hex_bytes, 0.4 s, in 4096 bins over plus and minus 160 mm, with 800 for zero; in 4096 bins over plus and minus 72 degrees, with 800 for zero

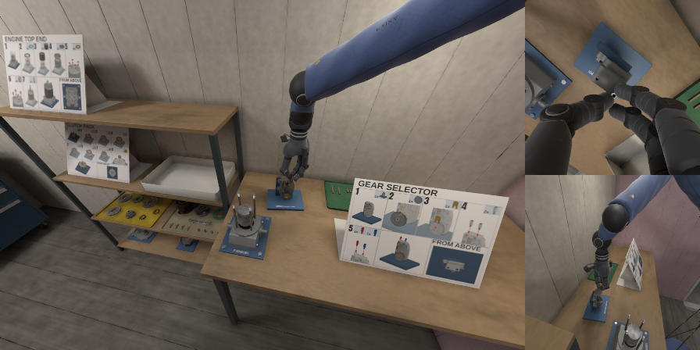R 125 456 576, -1 100 0, 85 1 52, 0, tips 0 -10 176, 15 12 178, -15 6 176. Base. Camera 1453, 0 62 79, 100 0 0

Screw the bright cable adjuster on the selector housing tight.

8257C37FD7F3803CCCFF280080D7F3800800800800800800800800800
